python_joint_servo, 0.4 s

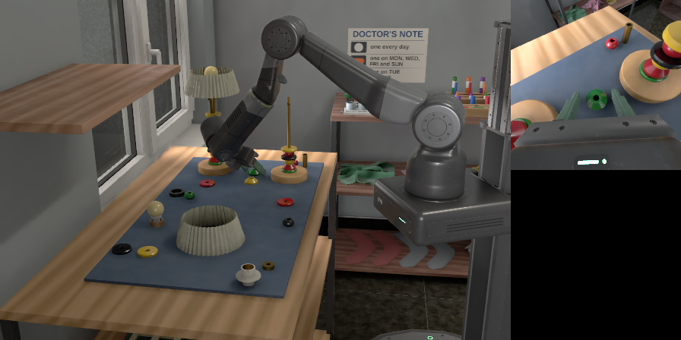R joints 34 71 70 -45 68 -39, 415 -470 24, -59 -40 -70, -57 82 0, 59. Torso joints 454. Base. Camera 838 1338 699, -22 -91 -34, -97 24 -2
arm.servo_j([0.590, 1.234, 1.225, -0.794, 1.180, -0.688])
arm.gripper.move(0.059)
torso.move(0.454)
base.move(0.000, 0.000, 0.000)

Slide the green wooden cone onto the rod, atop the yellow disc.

arm.servo_j([0.591, 1.231, 1.230, -0.793, 1.171, -0.685])
arm.gripper.move(0.034)
